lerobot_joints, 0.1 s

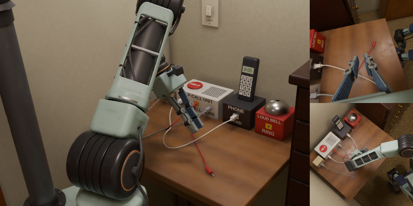R joints -36 47 31 89 128 -82 150, 407 314 106, 27 -53 -80, -89 -45 0, 19. Torso joints 328. Camera -122 -553 707, 37 81 -46, 89 -45 -7
{"j1.pos": -35.8, "j2.pos": 47.4, "j3.pos": 31.3, "j4.pos": 89.4, "j5.pos": 128.2, "j6.pos": -82.0, "j7.pos": 149.7, "grip.pos": 13, "t1.pos": 328.4}

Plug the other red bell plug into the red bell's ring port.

{"j1.pos": -34.7, "j2.pos": 48.3, "j3.pos": 30.0, "j4.pos": 88.3, "j5.pos": 132.3, "j6.pos": -83.5, "j7.pos": 154.8, "grip.pos": 14, "t1.pos": 328.4}
